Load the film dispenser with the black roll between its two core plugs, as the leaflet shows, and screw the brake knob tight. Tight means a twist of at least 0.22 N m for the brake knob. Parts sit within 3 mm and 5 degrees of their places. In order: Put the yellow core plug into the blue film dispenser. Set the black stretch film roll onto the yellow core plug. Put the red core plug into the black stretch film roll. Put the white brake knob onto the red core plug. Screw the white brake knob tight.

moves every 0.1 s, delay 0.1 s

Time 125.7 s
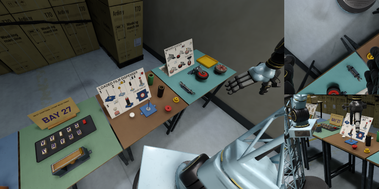C552 R651633360500600500401500515152t500408676i530590678m500590678r470590678e590511278

hold
Ri500503499r500503499
Ri500513494r500513494
Ri500520490r500520490
Ri500528483r500528483
Ri500522485r500522485
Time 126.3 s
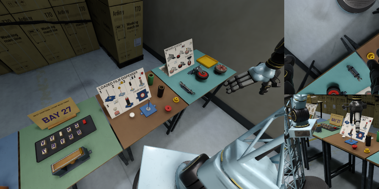C552 R651633360500600500401500515152t500408676i530610669m500590678r470610669e590511278

Ri500512491r500512491
Ri500506494r500506494
hold
hold
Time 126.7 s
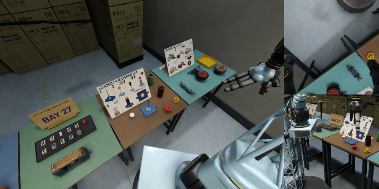C552 R651633360500600500401500515152t500407676i530621660m500590678r470621660e589511278

R497503502t500504500m500497500
R493508505500499500500t500507500m500493500
R484518512498495500500t500510500m500490500
R475527520496490500500t500511500m500490500
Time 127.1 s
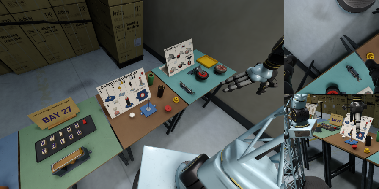C552 R648636362500600499401500512145t500414676i530619662m500583679r470619662e590512280

R467536526493480500500t500510499m500490499
R464539528491471499500t500508499m500490499
R463540528489465498500t500506500m500489500
R463539528488462496500t500506500m500489500
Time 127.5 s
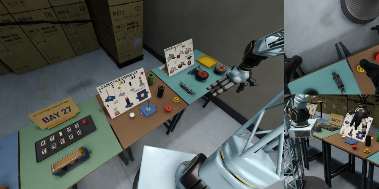C552 R634651373504599487403500475122t500425676i530619662m500570678r470619662e595518293

R463538527488462495500t500507500m500489500
R463537526489462493500t500508500m500489500
R462537526491462491500t500508500m500489500
R462538526492462490500t500508500m500495500
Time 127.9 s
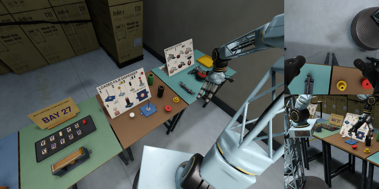C552 R621665382519596478426500432103t500431676i530619662m500558678r470619662e595524307

R462539524493462489500t500509500m500495500
R463539523495462488500t500509500
R462538523497462487500t500509500
R462538522499462487500t500501500i500505496m500493500r500505496
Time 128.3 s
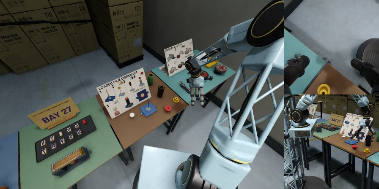C552 R605683393547588489479499402087t500442676i530619662m500552678r470619662e584534327

R465537521500464487500t500511499i500502498m500477497r500502498e466517530
R468534518502466488500t500499500i500505495m500501500r500505495e468517527
R471532517503468489500t500502500e470517525
R473529516504470490500t500502500i500505496m500510501r500505496e473518523
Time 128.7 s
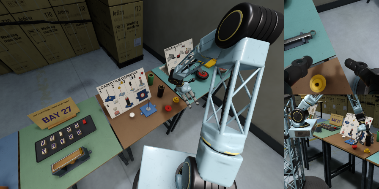C552 R592697402560578517528499404078t500445676i530619662m500546678r470619662e571541339

R476528514505472492500t500501500m500505500
R481522510504478494500
R487514506504485496500i500504496r500504496
R494506504503493498500
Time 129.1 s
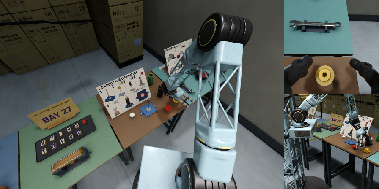C552 R583706407558571540557499418081t500446676i530622659m500551678r470622659e564548346

R499502501i500503497r500503497
Ri500505496r500505496
R501500499500500500500i500503497r500503497
R500500500t500501500m500498500
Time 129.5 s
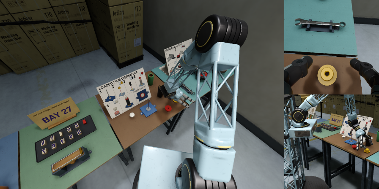C552 R583707408557571542559500419081t500446676i530624658m500551678r470624658e564549347

R495503499t500505500i500501499m500495500
R488508498t500508500m500492500
R486518498t500511500m500489500
R489527498t500512500m500488500
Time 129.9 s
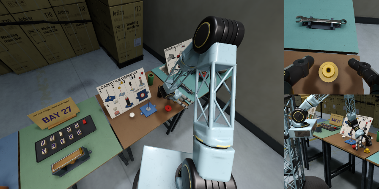C552 R579710407557571542559500419068t500453676i530625656m500544678r470624657e562552350

R495528499t500512500m500488500e500524518
R498522499t500512500m500488500
R500512499t500512500m500488500
R500505500t500512499m500488500
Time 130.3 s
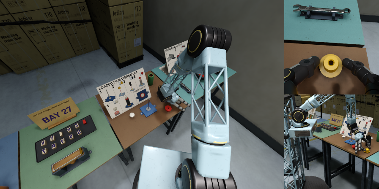C552 R577720407557571541559500419040t500466676i530625657m500529678r470624657e561560355

Rt500502499m500498499
Rt500506498i500497503m500492497r500497502
Rt500511496i500493506m500484494r500493506
Rt500515496i500493506m500479493r500492506
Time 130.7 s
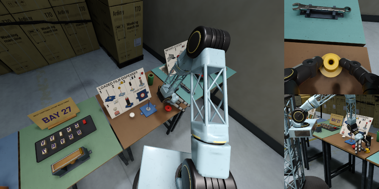C552 R577720407557571542559500419031t500470675i530623659m500525677r470621659e561560355

Rt500514496i500492506r500492506
R500493500t500514496i500492506m500480493r500492506
R500485500i500492506r500492505
R498470499i500492505r500492505
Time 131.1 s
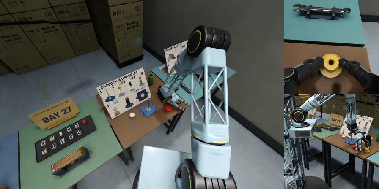C552 R578717407557571542559500419029t500471675i530613666m500524677r470612667e561558354

R495458497i500492505r500492505
R485449494i500492505r500492505e494459467
R475448491i500492505r500492504
R463453487i500492504r500492504
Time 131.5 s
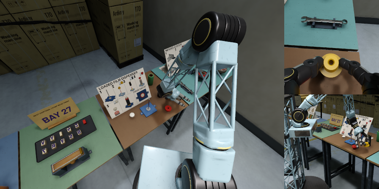C552 R572698405557571542559500419029t500472675i530603672m500524677r470602673e558542341

R455459484i500495502r500493504
R449465482
R447469482i500496502
R446471481e480485479
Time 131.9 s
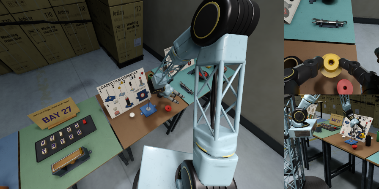C552 R552683398557571542559500419029t500472675i530598675m500524677r470595676e549531329

R446472480e482487481
R450474482
R454478484
R465484488
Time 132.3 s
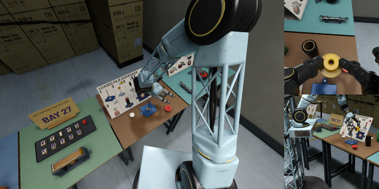C552 R532672390557571542559500419029t500472675i530595677m500524677r470595676e542526322

R478490492
R490495496
hold
hold
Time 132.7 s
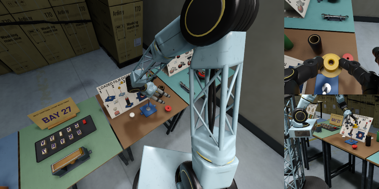C552 R526669388557571542559500419029t500472675i530595677m500524677r470595676e539525320

hold
R493500497
R484501493
R472502488
R466504484
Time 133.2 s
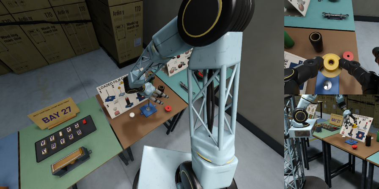C552 R520670385557571542559500419029t500472675i530595677m500524677r470595676e536526321

R472507486
R482511491
R493511497
R498510499
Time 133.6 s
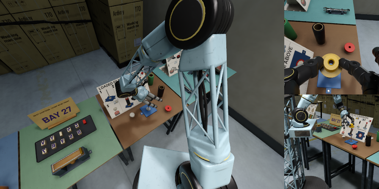C552 R512673381558570542559500419029t500472675i530595677m500524677r470595676e531529323

R500510499
R500513500
R501522500
R501532500e492521523
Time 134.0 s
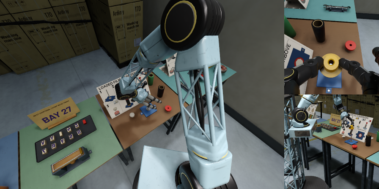C552 R511680381557570542559500419029t500472675i530595677m500524677r470595676e529533328

R501543500e489529529
R500549500e486534531
R500551500e483537531
R500550500e483538529
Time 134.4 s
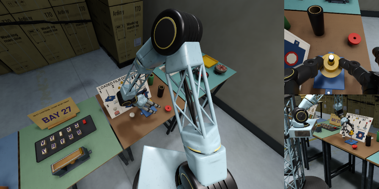C552 R512698381558570541558500419029t500472675i530595677m500524677r470595676e523547340

R500546500
R501539499
R500526499
R500515500
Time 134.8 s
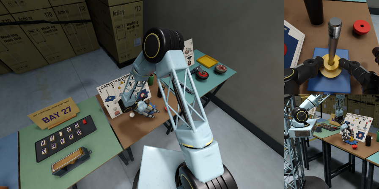C552 R512715381558570541558500419029t500471675i530595677m500524677r470595676e517560348

R501506500
hold
hold
Rt500507498m500490497
R501501500t500499500m500499500
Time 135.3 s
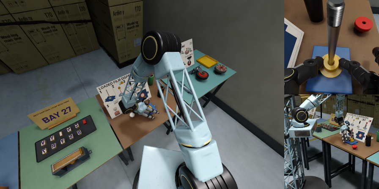C552 R512716381557570542559500419031t500471675i530595677m500525677r470595676e516560349

R501500500m500501500
R501498500t500499500
R501493500
R501484501t500499500m500501500
R503467503499501501500t500495500i500502499m500505500r500502499
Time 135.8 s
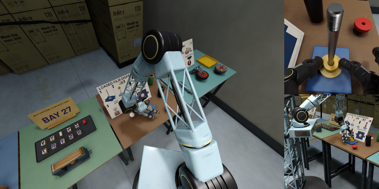C552 R512713381557571542559500419033t500470675i530595677m500526677r470595676e518558347

R505452507499502502500t500491500i500516491m500510500r500515492e527461478
R512443516498504504500t500489500i500519489m500512500r500522487
R519443525496507505500t500488500i500519488m500513500r500522486
R527452537495508507500t500487500i500515489m500513500r500514490
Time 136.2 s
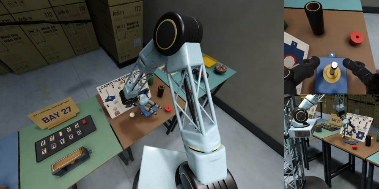C552 R516692387556575536554500416055t500459676i530612667m500538677r470615665e531541337

R533465546496509507500t500487500i500512491m500513500r500509493
R539481553496509507500t500487500m500512500r500505495
R540495555496509507500t500487500i500504497m500512500e539508514
R539506552497508508500t500487500i500501499m500512500r500504496e536516520
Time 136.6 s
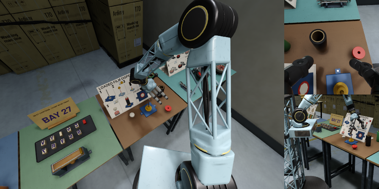C552 R530682407552582524543499410084t500445676i530624658m500553678r470620661e548538337

R535511545498507507500t500490500m500510500r500505496e530519520
R525511532499504505500
R515508521500502503500i500502498
R506504509
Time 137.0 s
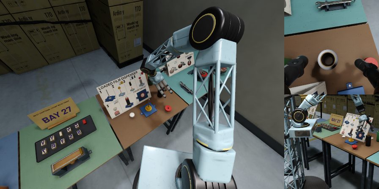C552 R541687421547586518536499407103t500436676i530622659m500562678r470624657e557545344

R502501503
R500501499500500500500
hold
R500500500
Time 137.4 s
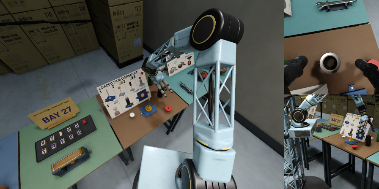C552 R541687422547587518536500407103t500436676i530623659m500562678r470625657e558545344

R500501500t500504500i500502498m500497500
R499505500t500507500m500493500
R499513500t500510500m500490500
R499523501t500510500m500489500
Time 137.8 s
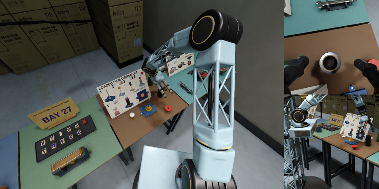C552 R541690422547587518536500407092t500441676i530622660m500557677r470625657e557547345

R499530501m500489500
R500527500t500505500m500489501
R500519500t500505500m500488501
R500508499t500507500m500488500
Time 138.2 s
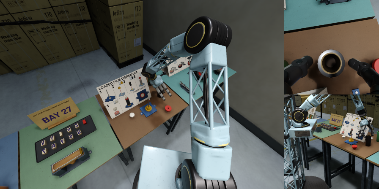C552 R541700422547587518536499407072t500448676i530622660m500543678r470625657e555553350

Rt500510500m500489500
Rt500512500m500495500
Rt500512500m500495500
Rt500501500r500499500
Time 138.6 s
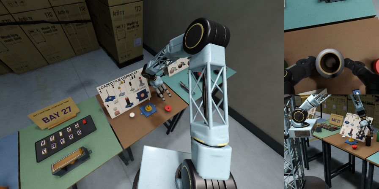C552 R541701422547587518536500407054t500459676i530622660m500536679r470625657e555553351

R500500500t500504499i500500499m500485496r500497503
R500499500t500510497i500497503m500475492r500493506
R499493498t500516496i500493505m500472491r500493506
R497483495i500493505m500475492r500491507
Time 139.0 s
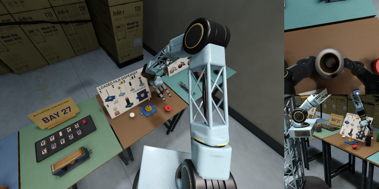C552 R541700422547587518536500407051t500457676i530617664m500532677r470618663e555552350

R493467486t500519496i500492505m500474492r500492506
R488454478i500492505
R483445472i500492505r500498501e501462465
R482443468i500492505
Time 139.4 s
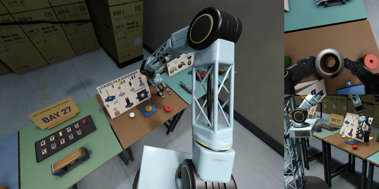C552 R536683414547587518536500407051t500458676i530607670m500532678r470607671e555540339

R481443466i500492505r500501499
R480444465t500518496i500492504
R480446466
R483452470
